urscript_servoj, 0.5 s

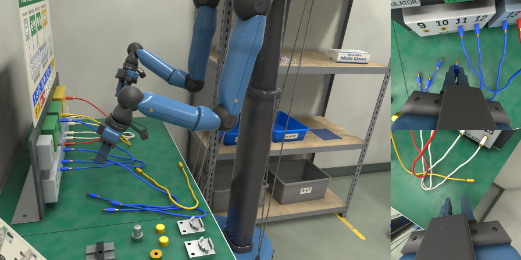R joints 35 -2 118 28 -108 -66, 424 -334 147, 34 30 -89, 67 -74 0, 24. L joints 4 2 109 9 -87 -21, 527 208 114, 40 -13 -91, -32 -95 0, 11. Torso joints 737. Base. Camera 528 1146 613, -29 -87 -39, -96 28 7
servoj([0.6047, -0.0305, 2.0616, 0.4809, -1.8769, -1.1536]) # right
rq_move(189) # right
servoj([0.0612, 0.0283, 1.9006, 0.1572, -1.5186, -0.3635]) # left
rq_move(225) # left
set_torso([0.737])
set_base([0.000, 0.000, 0.0000])

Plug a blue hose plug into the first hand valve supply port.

servoj([0.6032, -0.0293, 2.0598, 0.4803, -1.8764, -1.1526]) # right
servoj([-0.0851, 0.1999, 1.9209, -0.0216, -1.6794, 0.0485]) # left
rq_move(255) # left
